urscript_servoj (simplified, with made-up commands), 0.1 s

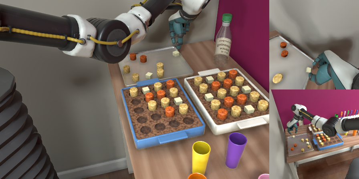R joints 58 14 52 39 -83 -52, 669 -281 59, -1 1 -100, 70 71 0, 17, tips 15 25 124, 15 69 125, 6 43 74, -10 40 66, -21 39 59. Torso joints 259. Base. Camera -72 -613 487, 64 46 -61, 53 -84 -8
servoj([1.0187, 0.2423, 0.9119, 0.6723, -1.4466, -0.9080])
rq_move(211)
set_thumb([0.015, 0.025, 0.124])
set_index([0.015, 0.069, 0.125])
set_middle([0.006, 0.043, 0.074])
set_ring([-0.010, 0.040, 0.066])
set_little([-0.021, 0.039, 0.059])
set_torso([0.259])
set_base([0.000, 0.000, 0.0000])

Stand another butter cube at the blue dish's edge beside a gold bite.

servoj([1.0616, 0.2342, 0.8050, 0.6747, -1.4081, -0.9878])
rq_move(212)
set_middle([0.006, 0.044, 0.074])
set_base([0.000, 0.000, -0.0002])
